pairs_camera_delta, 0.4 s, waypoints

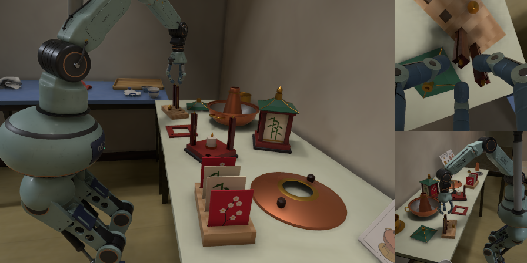R -107 -270 1291, -5 92 38, -66 -31 68, 30, tips 0 -23 146, 20 11 146, -20 12 146. Base. Camera 411, 5 -93 -37

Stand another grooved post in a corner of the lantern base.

position x=-4 y=+103 z=+43 rotation rx=-0.2 ry=+0.6 rz=-0.2 grip=+1 thumb thumb_x=+0 thumb_y=+0 thumb_z=+0 index index_x=+1 index_y=+0 index_z=+0 middle middle_x=+0 middle_y=+0 middle_z=+0 | base forward=+0 left=+0 turn_left=+0.0
